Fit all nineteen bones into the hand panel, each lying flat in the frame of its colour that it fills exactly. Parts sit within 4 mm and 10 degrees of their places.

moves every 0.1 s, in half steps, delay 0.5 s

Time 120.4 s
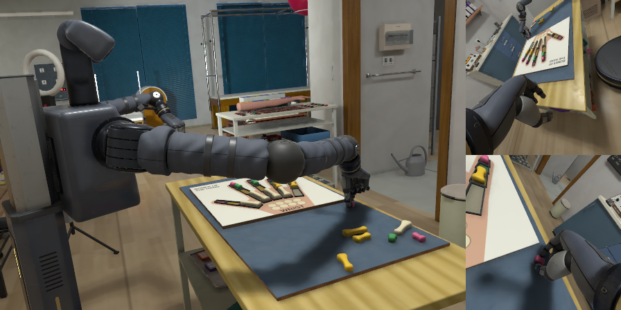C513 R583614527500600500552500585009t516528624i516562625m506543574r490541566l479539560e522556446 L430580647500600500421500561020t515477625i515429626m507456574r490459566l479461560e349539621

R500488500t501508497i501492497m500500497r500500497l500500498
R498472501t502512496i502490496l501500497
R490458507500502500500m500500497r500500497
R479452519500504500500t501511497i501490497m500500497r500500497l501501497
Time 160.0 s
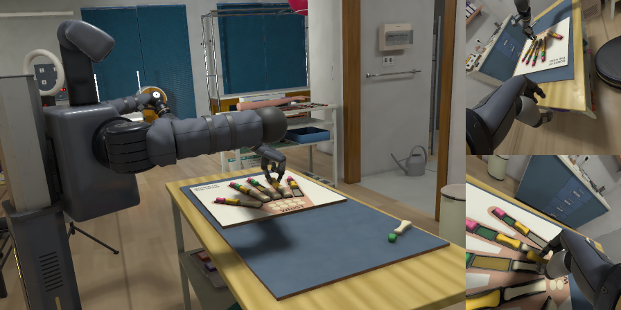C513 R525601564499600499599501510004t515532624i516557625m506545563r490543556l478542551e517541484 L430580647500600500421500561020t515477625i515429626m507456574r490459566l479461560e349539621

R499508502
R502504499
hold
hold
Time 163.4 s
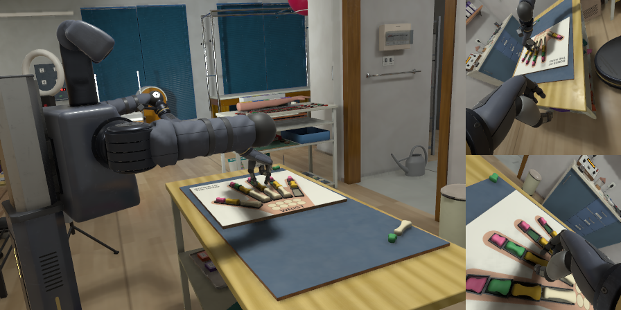C513 R518606579499600501595500530017t515523624i515569626m506543566r490541558l478539553e513544492 L430580647500600500421500561020t515477625i515429626m507456574r490459566l479461560e349539621

R564496403494522500500r500500502l500500502e527492425
R568498400494522500500e523492424
R566500402494522500500r500500502e518492423
R566500400494522500500l501500501
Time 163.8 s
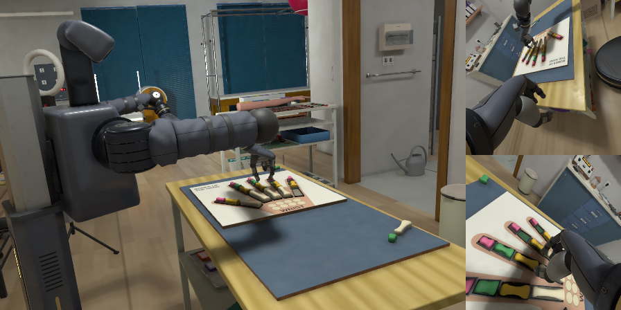C513 R523602571500600500597500524020t515523624i515571626m506543572r490540562l478539557e517541484 L430580647500600500421500561020t515477625i515429626m507456574r490459566l479461560e349539621

R568498400494522500500
R568500400494522500500
R566500400494520500500e502494432
R566500400494520500500
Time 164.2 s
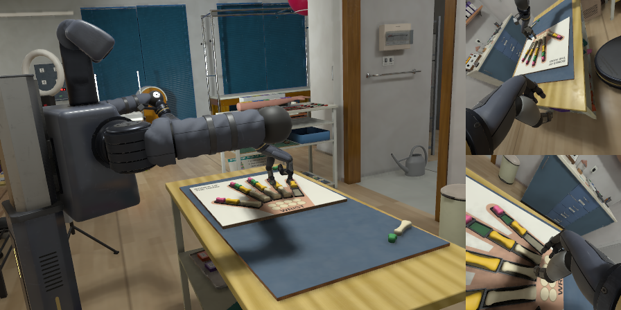C513 R537601549500600496600500509020t515522624i515571626m506543574r490540565l478539559e522539467 L430580647500600500421500561020t515477625i515429626m507456574r490459566l479461560e349539621

R568498402494522500500
R568500400494522502500
R568502400494522502500e493496450
R568500400494522500500
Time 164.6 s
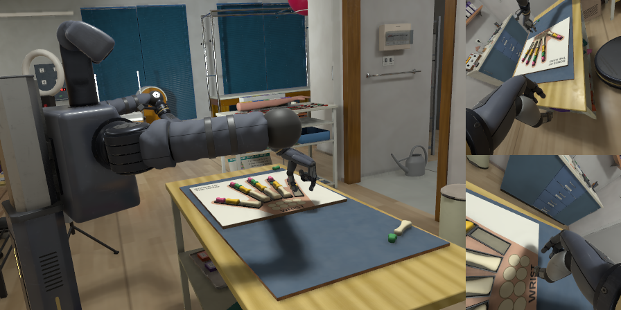C513 R551601527499600492600500492020t515522624i515571626m506543574r491540566l479539559e523539451 L430580647500600500421500561020t515477625i515429626m507456574r490459566l479461560e349539621

R568498402494522500500
R566502402494522502500
R566508402494520502500
R560514410496518501500e497502482
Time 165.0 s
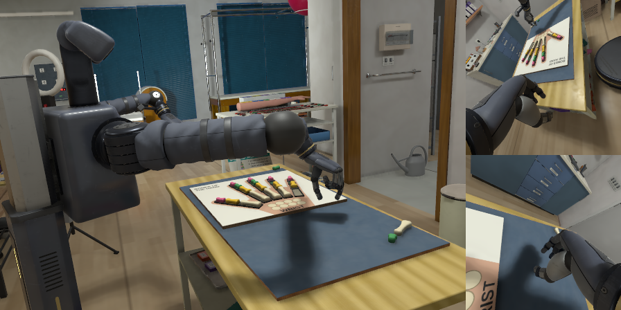C513 R566601504496599488597501476020t515522624i515571626m506543574r491540566l479539559e522539438 L430580647500600500421500561020t515477625i515429626m507456574r490459566l479461560e349539621

R550520424496516501500
R535528445496512499500
R522532468498508499500
R511522488
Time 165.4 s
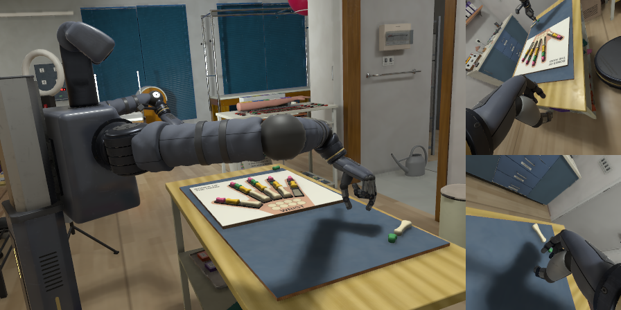C513 R580601482493599484591501460020t515522624i515571626m506543574r491540566l479539559e520540430 L430580647500600500421500561020t515477625i515429626m507456574r490459566l479461560e349539621

R501512498
R498504501
hold
R500500500
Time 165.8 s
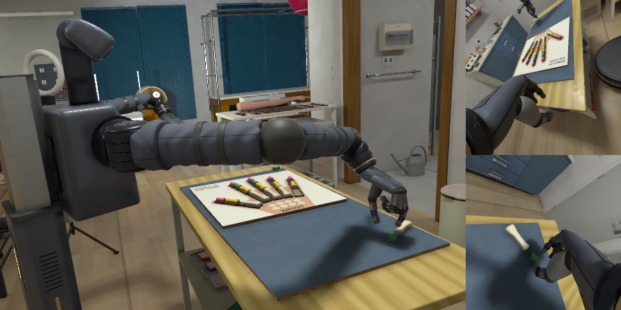C513 R590607467490598483587500450020t515522624i515571626m506543574r491540566l479539559e519542429 L430580647500600500421500561020t515477625i515429626m507456574r490459566l479461560e349538621

hold
hold
R499512498t500505500i500495500
R499524498
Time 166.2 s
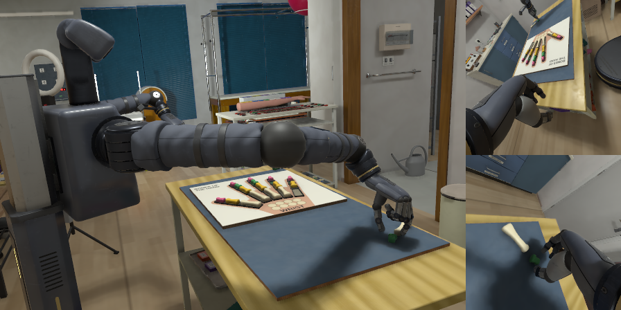C513 R590609466490598483586500449020t515522624i515571626m506543574r491540566l479539559e519543429 L430580647500600500421500561020t515477625i515429626m507456574r490459566l479461560e349538621

R500524500t500505500i500494500
R500516500t500504500i500494500
Rt500504500i500494500
Rt499504500i500494500
Rt500504500i501494500
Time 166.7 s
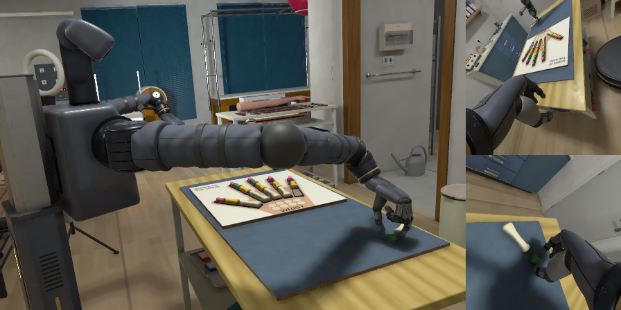C513 R590612465490598483586500449015t515526624i515568626m506543574r491540566l479539559e520544429 L430580647500600500421500561020t515477625i515429626m507456574r490459566l479461560e349538621

Rt500504500i501494500
Rt501503499i501496498
R500498500t501507498i501492497m500500498r500500498l500500498
R500488500t501512496i501488495m500500497r500500497
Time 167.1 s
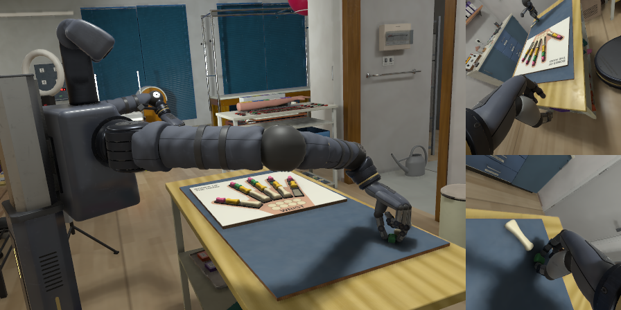C513 R590614465490598483586500449007t515530624i515561626m506544574r491540566l479539559e520545429 L430580647500600500421500561020t515477625i515429626m507456574r490459566l479461560e349538621

R500472500i501489496m500500497l501500497
R498454501t501512496i502489496m500500497r499500497
R498442501m500500497r499500497l501501497
R500448500m500500497
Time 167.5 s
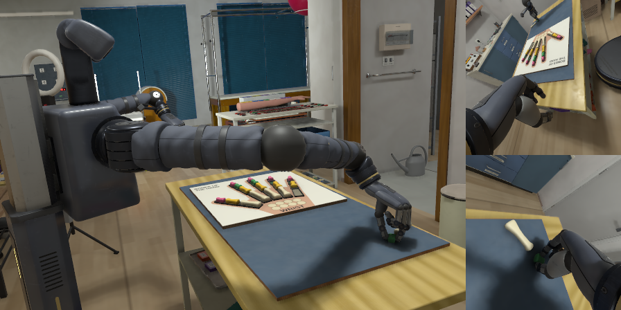C513 R590614465490598483586500449005t515531625i516559626m506544574r491540565l479539559e520545429 L430580647500600500421500561020t515477625i515429626m507456574r490459566l479461560e349538621

R500462500m500500497r500500497l500500498e500482500
R500480500t501511497m500500497l500500498
Rm500500497r500501497l500500498
hold
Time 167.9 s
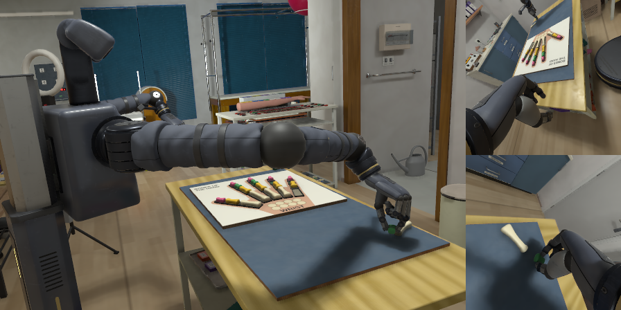C513 R590605466490598483586500449004t515532624i516559625m506544570r490540562l479539556e519542428 L430580647500600500421500561020t515477625i515429626m507456574r490459566l479461560e349538621

Rm500500497r500501498l500501498
hold
B500500504
Rt501512497m500501499r500501499l500501499 B500500511
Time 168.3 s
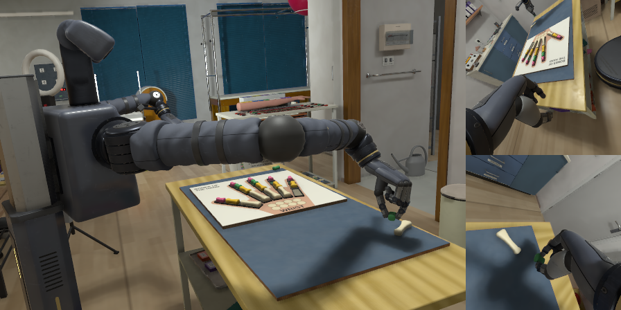C513 R590599466490598483586500449004t515532624i516559625m506544566r490540559l479540553e519539427 L430580647500600500421500561020t515477625i515429626m507456574r490459566l479461560e349538621

B500500520
R499498502 B500500529
L496500501 B500500536
B500500543
B500500549
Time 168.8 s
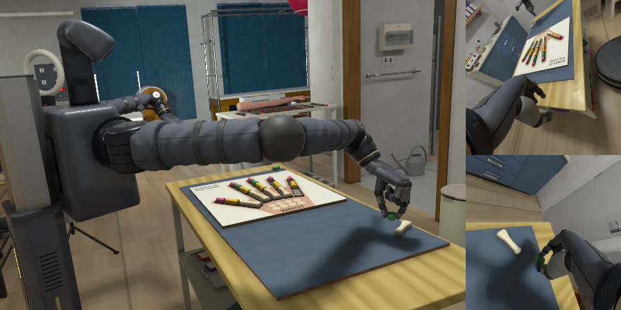C513 R590599467490598483587500450005t515532624i516559625m507544563r490541557l478541551e520539429 L429580647500600500420500560020t515477625i515429626m507456574r490459566l479461560e347538620

R501500502 B500500556
L498500501 B500500561
B500500567
R498498501 B500500571
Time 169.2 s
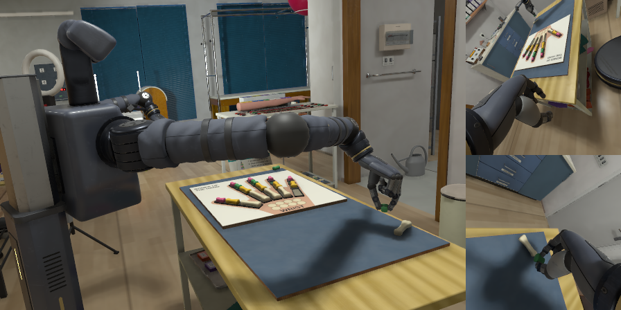C513 R591599486492598482591500458005t515532624i516559625m507545563r490542556l478542551e525539443 L414580650500600500415500553020t515477625i515429626m507456574r490459566l479461560e333538615

B500500574
B500500577
R500500500 L499500498 B500500580
B500500581
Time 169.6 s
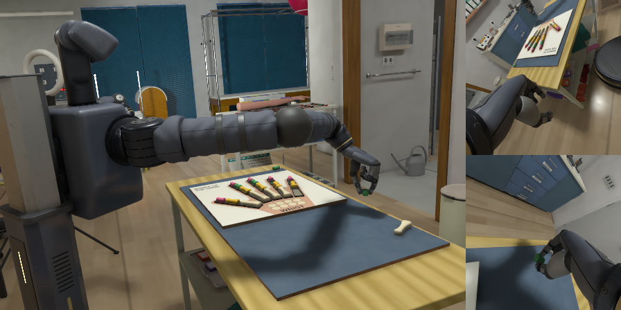C513 R588599522495598481597500475005t515532624i516559625m507545563r490542556l478542551e531539469 L384580651500600500407500537020t515477625i515429626m507456574r490459566l479461560e310538601

B500500581
B500500581
B500500581
B500500579
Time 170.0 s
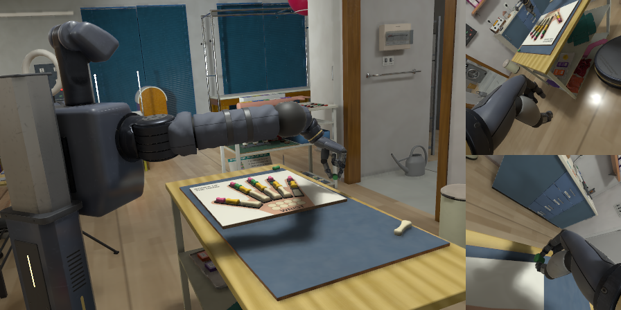C513 R575599566500598480600500498005t515532624i516559625m507545563r490542556l478542551e531539502 L346580645500600500401500514020t515477625i515429626m507456574r490459566l479461560e285538579

B500500575
B500500571
B500500568
B500500563
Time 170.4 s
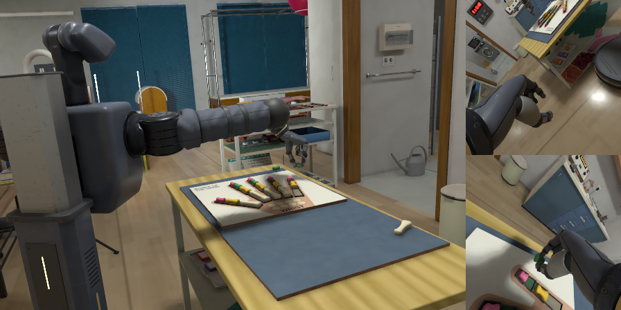C513 R549599609505598481597500523005t515532624i516559625m507545563r490542556l478542551e522539536 L308580629500600500401500489020t515477625i515429626m507456574r490459566l479461560e265538549

B500500557
B500500550
R502500499 B500500544
R504500499 L502500501 B500500537
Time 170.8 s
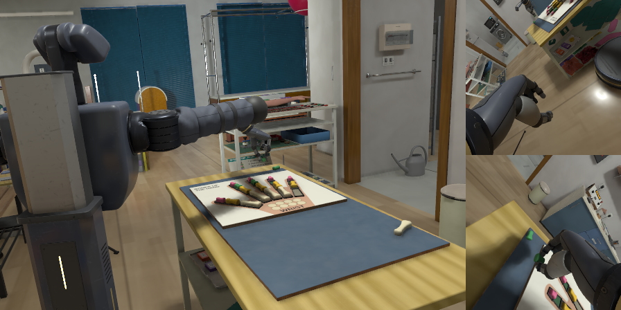C513 R517599642509598482590500545005t515532624i516559625m507545563r490542556l478542551e508539564 L277580606500600500406500467020t515477625i515429626m507456574r490459566l479461560e255538520

B500500530
L501498502 B500500522
R502500499 L501498502 B500500514
R504500499
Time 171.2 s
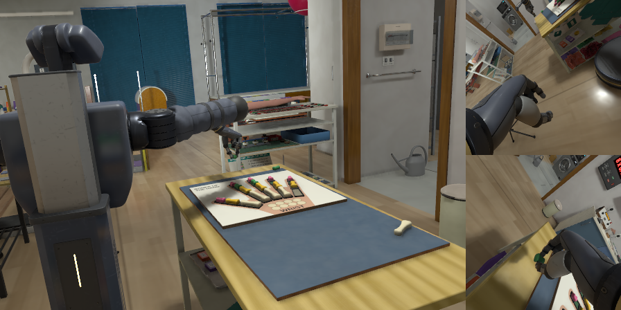C513 R488599661512598484581500559005t515532624i516559625m507545563r490542556l478542551e494539582 L259580585500600500413500451020t515477625i515429626m507456574r490459566l479461560e251538497

L502500501 B509500500
B523500499
R497504505 B537500500
B542500500
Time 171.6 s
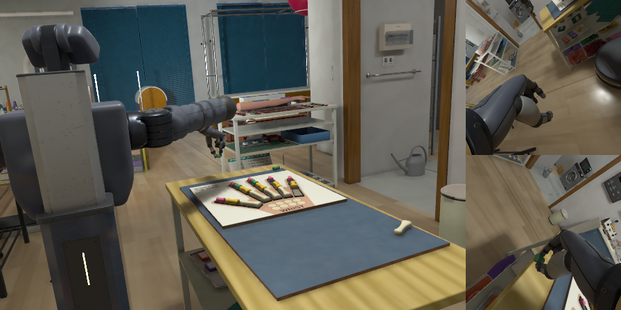C513 R474599668513598485575500566005t515532624i516559625m507545563r490542556l478542551e487539589 L251580573500600500417500444020t515477625i515429626m507456574r490459566l479461560e251538487

Rt502512497r499501500 B538500500
B524500500
R504494493500500500500 B508500498
B500500491
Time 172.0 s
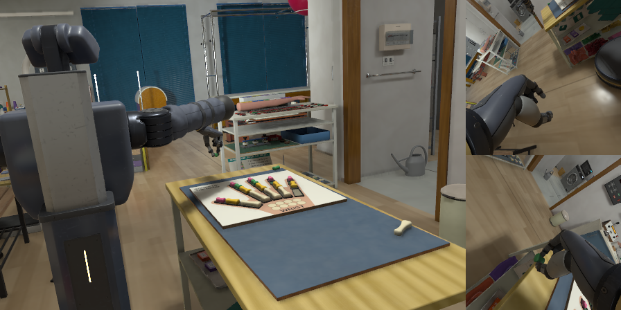C513 R471599674513598486575500566005t515532624i516559625m507545563r490542556l478542551e484539597 L249579578500600501417500444020t515477625i515429626m507456574r490459566l479461560e247538496

B499500478
R502502501 L501500504 B499500464
B500500452
R504502499 L505498503 B500500443
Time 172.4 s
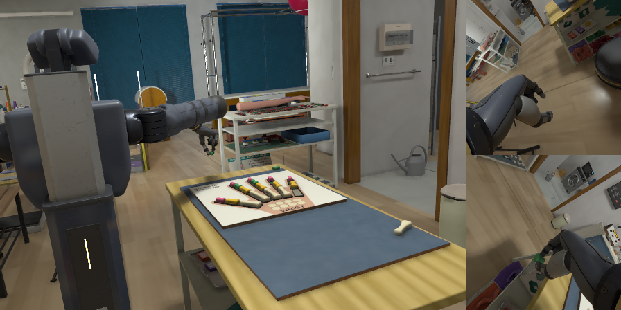C513 R466600688513598485575500566005t516532624i516559625m507545563r490543556l478542551e480539608 L243580593500600499417500444020t515477625i515429626m507456574r490459566l479461560e244538507

B500500436
R503498497 L502498499 B500500431
B500500427
B500500425
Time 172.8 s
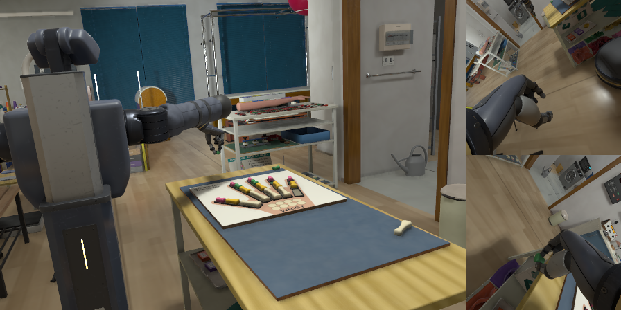C513 R480599680512598484580500560005t516532624i516559625m507545563r489543556l478542551e490540597 L251580603500600500413500450020t515477625i515429626m507456574r490459566l479461560e245538521

B500500427
B500500431
B500500436
B500500444
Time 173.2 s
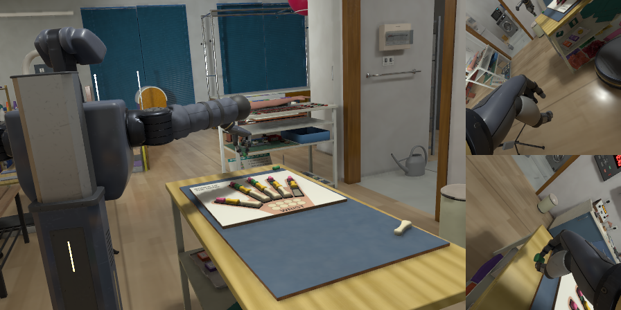C513 R514599657509598482591500543005t516532624i516559625m507545563r489543556l478542551e507539573 L274580628500600500405500469020t515477625i515429626m507456574r490459566l479461560e251538550

R498500501 B500500454
L498500499 B500500466
R497498503 B500500478
L496500499 B500500491
